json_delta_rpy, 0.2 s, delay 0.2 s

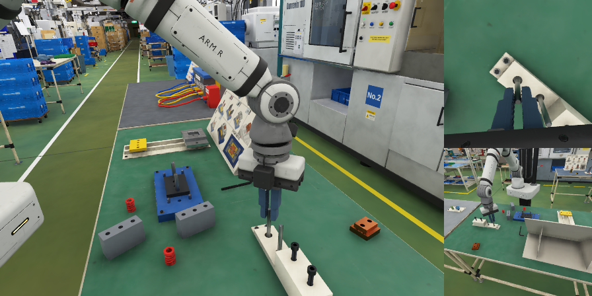R 667 130 70, 1 -1 -100, 89 -46 1, 9. Base. Camera 598 -315 405, -4 91 -40, 100 2 -4

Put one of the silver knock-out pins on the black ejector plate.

{"arm": {"position": {"x": -0.5, "y": 0.4, "z": 18.3}, "grip": 0.00}}
